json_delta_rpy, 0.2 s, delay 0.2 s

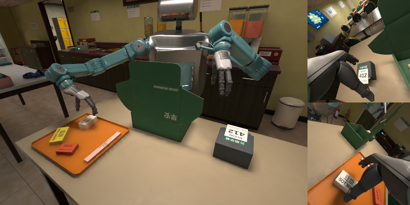R 430 -498 91, 0 1 -100, 32 95 1, 96, tips 15 -10 124, 21 103 125, 4 104 125. L 512 113 237, 0 0 -100, -100 0 0, 96, tips 15 12 123, 21 -106 124, 4 -106 125. Base. Camera 1081 -126 458, -89 -3 -45, -2 100 -3

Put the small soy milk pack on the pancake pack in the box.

{}
